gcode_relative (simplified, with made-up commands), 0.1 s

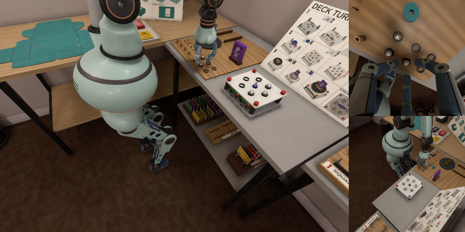R 283 -62 846, 0 -1 -100, 2 -100 1, 39, tips 0 -27 146, 24 14 146, -24 14 146. Base. Camera -160 -632 1278, 30 56 -77, 89 -45 2

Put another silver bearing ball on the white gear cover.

G91 G1 X-0.1 Y0.6 Z-3.6 A0.0 B0.0 C0.0 S36.8
M100 (thumb) 0.0 2.2 0.1
M100 (index) -1.5 -0.9 0.0
M100 (middle) 1.5 -1.1 0.0
